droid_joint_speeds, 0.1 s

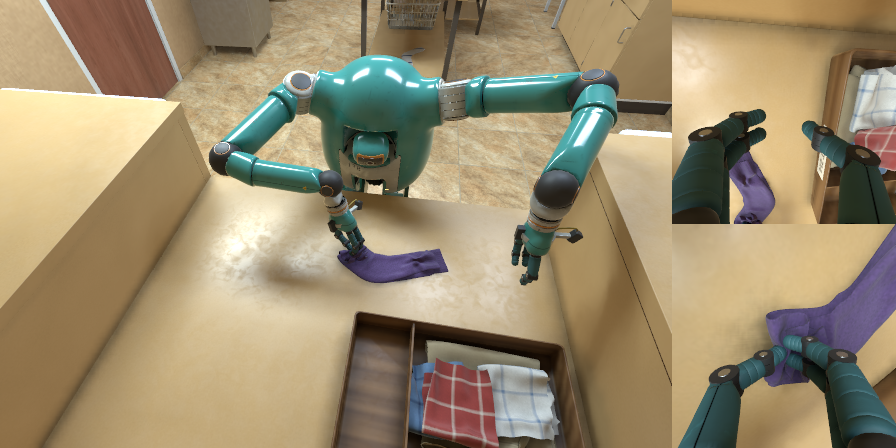R joints 87 47 -75 119 71 -71 33, 404 -8 21, 15 27 -95, 47 83 31, 0, tips 0 -6 142, 12 7 145, -12 8 145. L joints 129 90 -118 98 -75 74 27, 491 418 162, 13 7 -99, 99 -1 13, 39, tips 0 29 146, 12 -28 147, -12 -28 147. Torso joints 458. Base. Camera 1010 120 878, -62 -17 -77, -22 98 -5

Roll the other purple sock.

[0.14, -0.09, 0.05, -0.16, 0.31, -0.11, -0.18, 1.00, 0.000, 0.000, 0.000, 0.000, 0.000, 0.000, 0.000, 0.000, 0.000, 0.00, 0.00, 0.00, 0.00, 0.00, 0.00, -0.01, 0.69, 0.000, 0.000, 0.000, 0.000, 0.000, 0.000, 0.000, 0.000, 0.000, 0.000, 0.000, 0.000, 0.00]
